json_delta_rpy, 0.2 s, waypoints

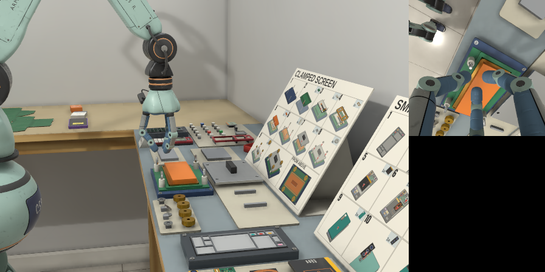R 377 47 83, 0 0 -100, 100 -2 0, 20, tips 0 -18 146, 15 9 146, -15 9 147. Base. Camera 250 -1191 410, 18 95 -24, 98 -19 -1

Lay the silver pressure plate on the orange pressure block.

{"arm": {"position": {"x": 44.1, "y": -10.1, "z": 4.0}, "rotation": {"roll": 0.0, "pitch": 0.2, "yaw": 0.0}, "grip": 0.25, "thumb": {"thumb_x": 0.0, "thumb_y": -7.6, "thumb_z": 0.0}, "index": {"index_x": 7.3, "index_y": 4.6, "index_z": 0.0}, "middle": {"middle_x": -7.1, "middle_y": 4.5, "middle_z": 0.0}}, "base": {"forward": 0.1, "left": -0.1, "turn_left": 0.0}}
